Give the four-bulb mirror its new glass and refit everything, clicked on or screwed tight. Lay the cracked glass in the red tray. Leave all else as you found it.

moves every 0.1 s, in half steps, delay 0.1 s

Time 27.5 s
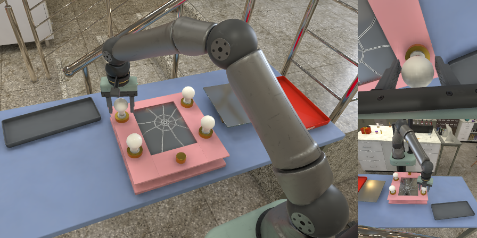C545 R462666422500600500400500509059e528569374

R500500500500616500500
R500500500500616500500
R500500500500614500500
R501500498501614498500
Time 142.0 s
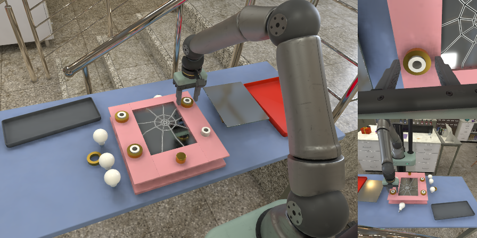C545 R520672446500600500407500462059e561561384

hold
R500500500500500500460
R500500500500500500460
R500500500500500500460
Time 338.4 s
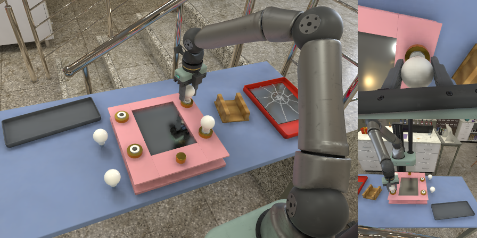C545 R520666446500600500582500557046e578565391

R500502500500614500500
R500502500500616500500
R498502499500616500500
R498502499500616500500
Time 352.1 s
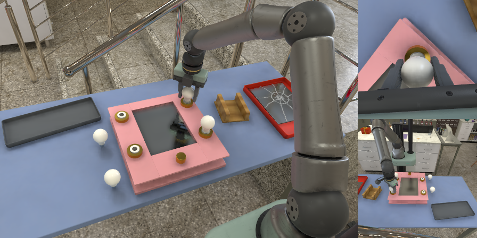C545 R520668446500600500584500446046e569561386

R498502499500614500500
R500502500500612500500
R500502500500612500500
R498502499500612500500
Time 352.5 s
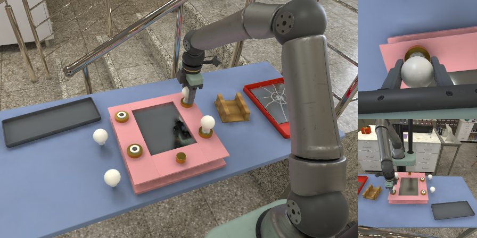C545 R520668446500600500514500401046e562559383

R498502499500614500500
R498502499500614500500
R500502500500612500500
R500502500500612500500
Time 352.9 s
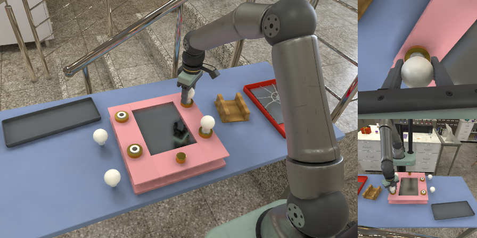C545 R520668446500600500434500425046e555558379

R500502500500614500500
R500502500500614500500
R500502500500612500500
R500502500500612500500
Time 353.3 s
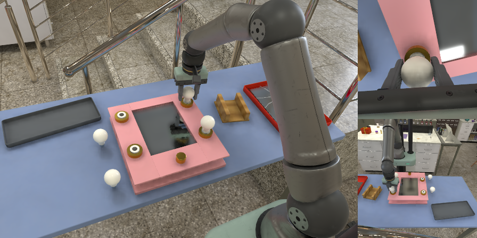C545 R520668446500600500400500501046e548558376

R500502500500612500500
R500502500500614500500
R500502500500614500500
R500502500500612500500
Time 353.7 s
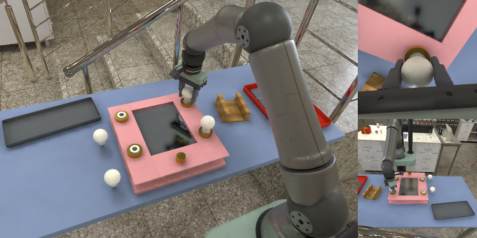C545 R520668446500600500428500569046e543559374

R500502500500612500500
R500502500500614500500
R500500500500608500500
R500500500500570500500
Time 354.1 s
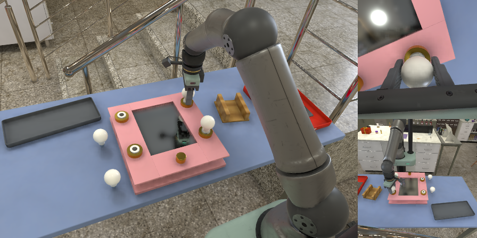C545 R520668446500600500510500599047e534561370

R500500500500530500495
hold
hold
hold
hold
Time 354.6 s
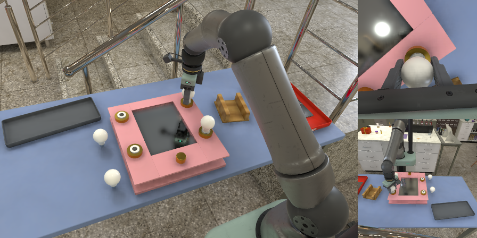C545 R520668446500600500521500598046e533562370

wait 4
R502500501500506500518
hold
hold
hold
R500488500
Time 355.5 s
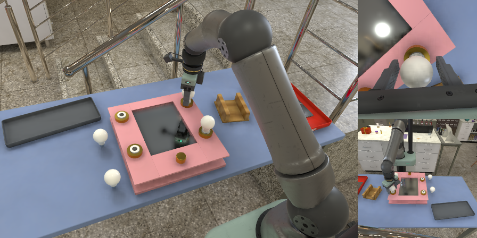C545 R520668446500600500523500597064e533562370

R500464500
R501444498
R499436497
R486444481500494500500
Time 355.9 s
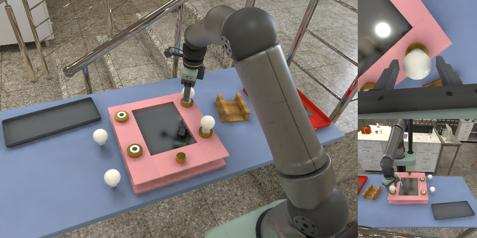C545 R520661446500600500523500597064e535559368

R465462450500486500500
R449478426500474500500
R442492417500462500500
R441500414500454500500
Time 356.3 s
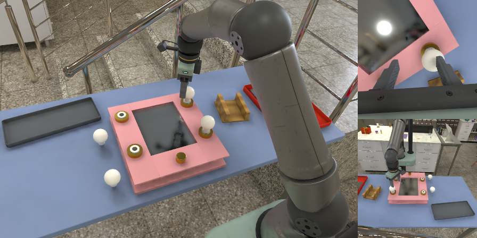C545 R513652436500600500513500599064e536553358

R439500413500450500500
R437498412498450499500
R439500413498450499500
R439500413500450500500
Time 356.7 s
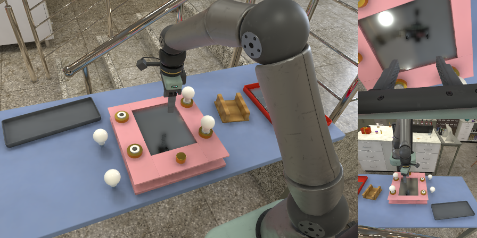C545 R498652415500600500472500596064e538547346

R439500413500450500500
R439500413500450500500
R439500413500450500500
R439500413498450499500
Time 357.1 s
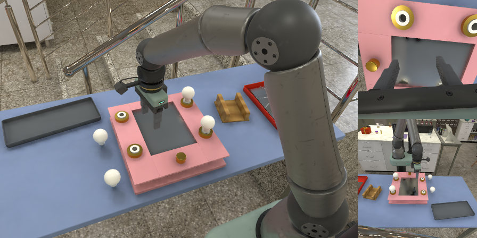C545 R485652395500600501437500578064e538544339

R441500414498450499500
R441504414499450502500
R441508414499450502500
R444526422500452500500
